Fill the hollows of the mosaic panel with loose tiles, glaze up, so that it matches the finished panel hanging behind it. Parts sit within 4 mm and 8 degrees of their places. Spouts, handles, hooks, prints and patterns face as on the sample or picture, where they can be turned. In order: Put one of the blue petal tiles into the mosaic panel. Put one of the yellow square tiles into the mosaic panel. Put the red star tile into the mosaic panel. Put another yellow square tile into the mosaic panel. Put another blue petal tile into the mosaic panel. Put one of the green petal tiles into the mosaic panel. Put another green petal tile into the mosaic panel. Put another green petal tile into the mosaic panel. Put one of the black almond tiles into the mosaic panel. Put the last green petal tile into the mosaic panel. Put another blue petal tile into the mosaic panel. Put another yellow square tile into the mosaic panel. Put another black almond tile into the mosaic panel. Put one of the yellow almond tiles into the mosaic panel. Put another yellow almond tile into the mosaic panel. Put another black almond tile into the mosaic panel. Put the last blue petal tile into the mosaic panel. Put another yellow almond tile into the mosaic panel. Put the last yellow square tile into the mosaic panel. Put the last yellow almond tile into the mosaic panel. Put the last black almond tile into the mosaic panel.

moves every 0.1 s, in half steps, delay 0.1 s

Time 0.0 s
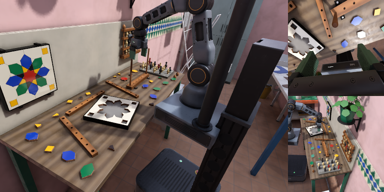C530 R503574507501600499565500576094e565491460

hold
R504496504500508500500
R509490511500520500463
R518484520500538500500
R529478531500560500500
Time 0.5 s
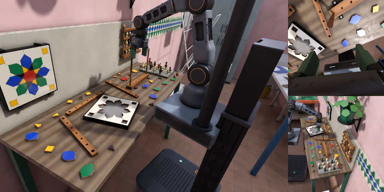C530 R505573509501600499573500568082e565491460

R537480539500576500500
R540490546500586500500
R540500544500584500500
R537510539500576500500
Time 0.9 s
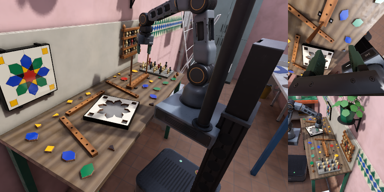C530 R513570519500600499599500510057e568491462

R527536531500560500500
R518574522500540500500
R513604515500528500500
R511618513502526500500
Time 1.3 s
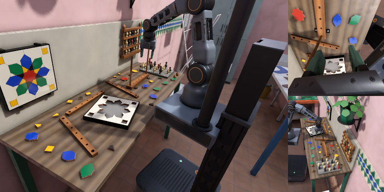C530 R518584524500600499597500475057e565493468

R511622513502524500500
R511624513500524500500
R511620513500524500500
R511612511500522500500
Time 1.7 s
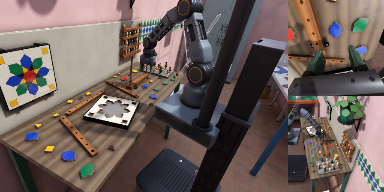C530 R520607526500600499591499459057e559498477

R509590509502516502500
R505562507502510502500
R504534502500506500500
hold
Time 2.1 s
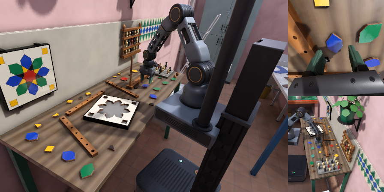C530 R522625528500600499586500450057e553507487

hold
R500500500
hold
R500504502
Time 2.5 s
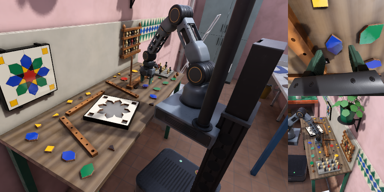C530 R522625528500600499586500449057e552508488

R498520504500504500500
R495536506500506500500
R498536504
R500526502502500500460
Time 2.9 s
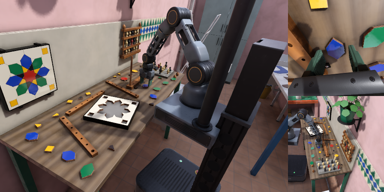C530 R521631529500600499585500447057e550510490

R500516500500500500460
R500510500500500500460
R500504500
R500500500500500500460
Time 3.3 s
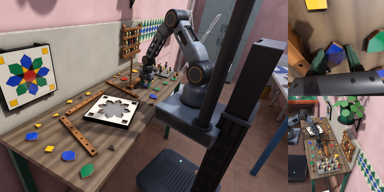C530 R521634529500600500585500447044e549513492

R500500500500500500490
R500500500500500500490
R500500500500500500490
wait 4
R500484500
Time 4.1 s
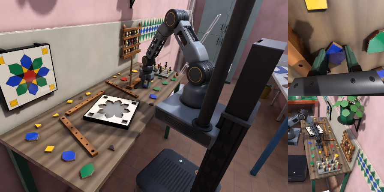C530 R521634529500600500585500447042e549513492

R500464496
R495450486
R489444469
R477450440500496500500
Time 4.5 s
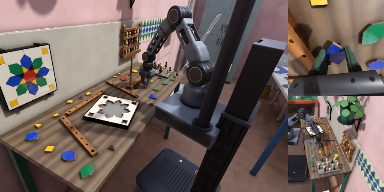C530 R521626527500600500585500447042e551509489

R466462413500492500500
R455478398500488500500
R449490393498486500500
R445498393498482500500
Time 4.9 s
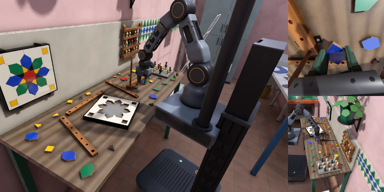C530 R513619508500600500588500453042e551501476

R441500394498480502500
R437500398498478502500
R433502402498480500500
R428508403500482500500
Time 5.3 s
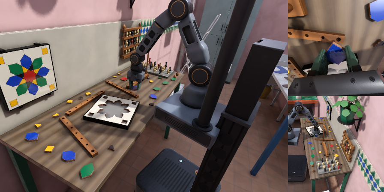C530 R501619486500600500594500467042e546500466

R426514407500484502500
R429520415498488502500
R436528428498492500500
R452530450
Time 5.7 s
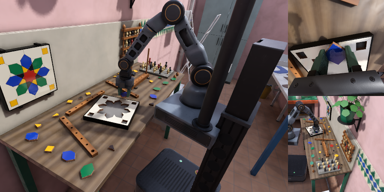C530 R485623465500600500597500477042e535506455

R471526469
R485516487
R494506495
hold
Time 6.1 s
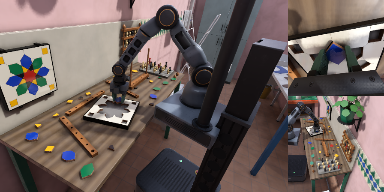C530 R481626461500600500597500477042e531509454

hold
R496502498
R495504493
R497506494
R500508498
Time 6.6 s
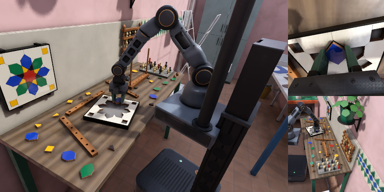C530 R480627460500600500597500477042e530509453

R500508500
R500508500
R500506500
R500504500
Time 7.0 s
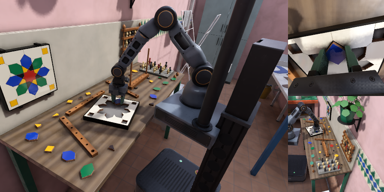C530 R480629460500600500597500477042e529510453

R500502502
hold
hold
hold
R500500500500498500510
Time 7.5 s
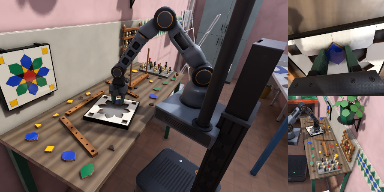C530 R480629460500600500597500477042e529511454

R500500500500498500508
hold
hold
hold
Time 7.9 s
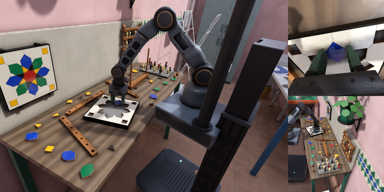C530 R480629460500600500598500478050e529511454

hold
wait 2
R492486503500496500500
R479472510500490500491
R454468524500476500500
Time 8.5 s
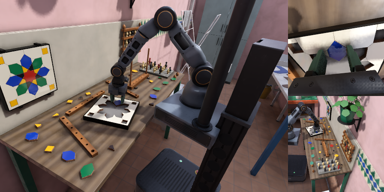C530 R478627460500600500598500480050e529510454

R430472538500464500500
R412482546500456500500
R405492550500450500500
R401496551502448500500
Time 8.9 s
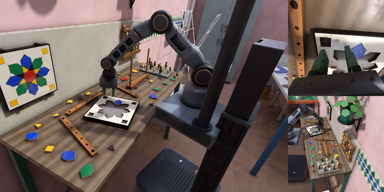C530 R460622470501600499599500513041e523518458

R403498552502450502500
R407498548500452502500
R416498543500456500500
R437498532502468500500
